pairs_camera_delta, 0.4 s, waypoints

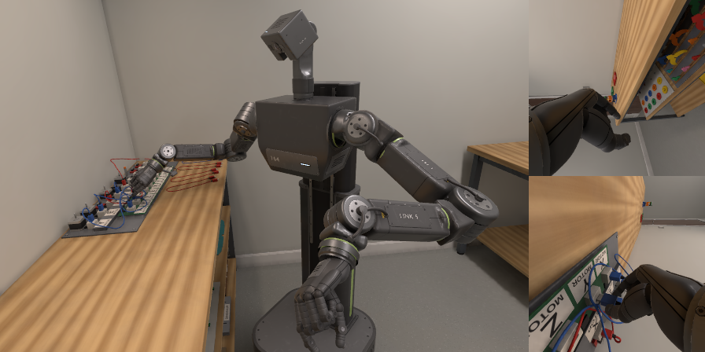R -507 68 1221, -70 69 19, 7 33 -94, 6, tips 13 27 104, 13 54 105, 6 37 56, -8 35 50, -18 34 45. L 91 242 450, 21 90 -39, 92 -5 39, 17, tips 13 -19 104, 13 -60 105, 5 -37 62, -8 -34 56, -18 -33 50. Base. Camera 526, -6 -93 -36

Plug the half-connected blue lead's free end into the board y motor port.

R: position x=+1 y=+3 z=+2 rotation rx=+0.2 ry=+1.7 rz=+0.6 grip=-6 thumb thumb_x=+0 thumb_y=+6 thumb_z=-1 index index_x=+0 index_y=-5 index_z=-1 middle middle_x=+0 middle_y=+0 middle_z=+0 ring ring_x=+0 ring_y=+0 ring_z=+0 little little_x=+0 little_y=+0 little_z=+0 | L: position x=+0 y=+0 z=+0 rotation rx=-0.1 ry=+0.0 rz=+0.0 grip=+1 thumb thumb_x=+1 thumb_y=+0 thumb_z=-1 index index_x=+0 index_y=+0 index_z=+0 middle middle_x=+0 middle_y=+1 middle_z=+0 little little_x=+0 little_y=+0 little_z=+0 | base forward=+0 left=+0 turn_left=+0.0
